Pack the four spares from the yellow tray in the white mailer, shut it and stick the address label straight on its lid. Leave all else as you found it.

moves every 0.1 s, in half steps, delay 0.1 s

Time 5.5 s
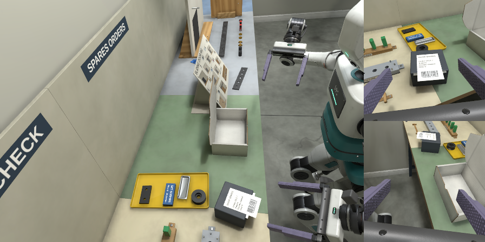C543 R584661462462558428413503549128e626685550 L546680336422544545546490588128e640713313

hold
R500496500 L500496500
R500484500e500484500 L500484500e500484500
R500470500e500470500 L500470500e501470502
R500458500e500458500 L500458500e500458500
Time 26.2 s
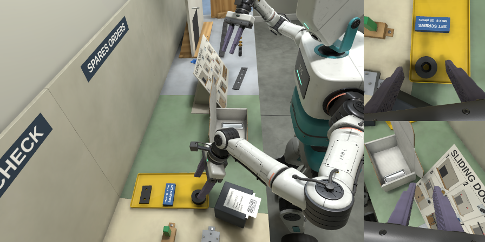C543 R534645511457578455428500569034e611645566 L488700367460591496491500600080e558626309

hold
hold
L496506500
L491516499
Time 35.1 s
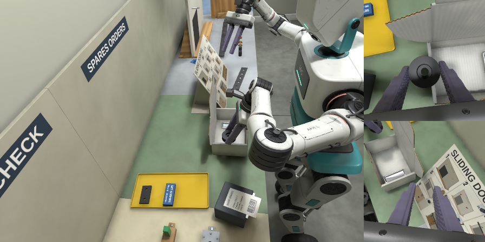C543 R534645511457578455428500569034e610645566 L522688418460591505515501599056e536615339

L499516577e475502576
L493526556
L492526531
L493520511
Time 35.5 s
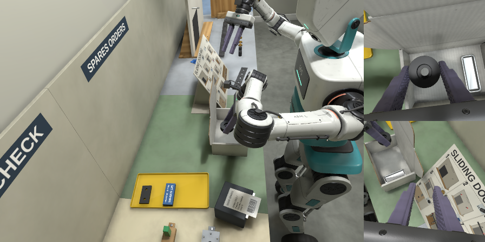C543 R534645511457578455428500569034e610645566 L522692433460592507518501598056e530614357

L496510501
hold
L500500500
hold
hold
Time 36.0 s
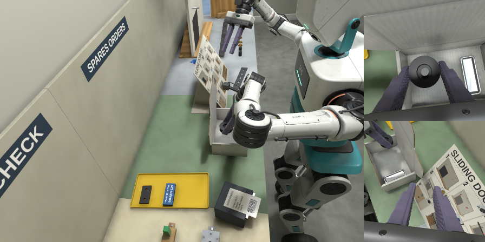C543 R534645511457578455428500569034e610645566 L521694434460591507518500598056e529616358

L494506500
L488516502
L480534503
L476550505
L482562504
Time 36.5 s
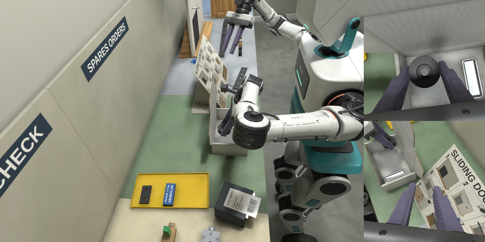C543 R534645511457578455428500569034e610645566 L519698434460592507518500598056e529619358

L491568504
L494564502
L498556501e496526506
L500544500
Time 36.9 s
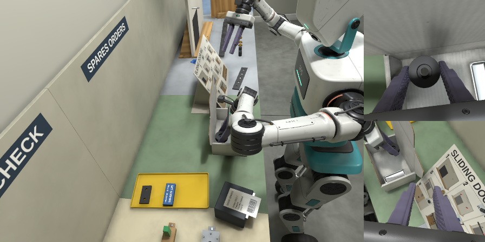C543 R534645511457578455428500569034e610645566 L516712435460592507518500598056e527628360

L500534500
L502524499
L500514500500500500510
L500504500500500500509
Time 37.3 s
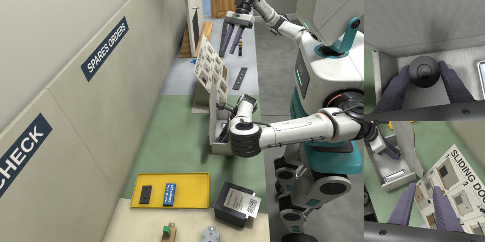C543 R534645511457578455428500569034e611645566 L516720435460591507518500598056e527632362

L500500500
hold
hold
hold
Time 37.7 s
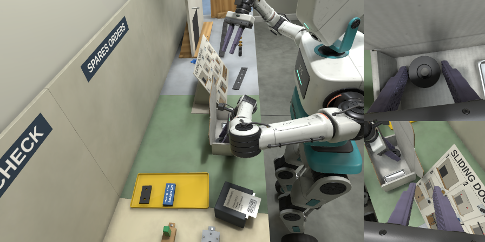C543 R534645511457578455428500569034e610645566 L516720435460591507518500598065e527632362

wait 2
L500490500
L500478500
L502456499
L504436499
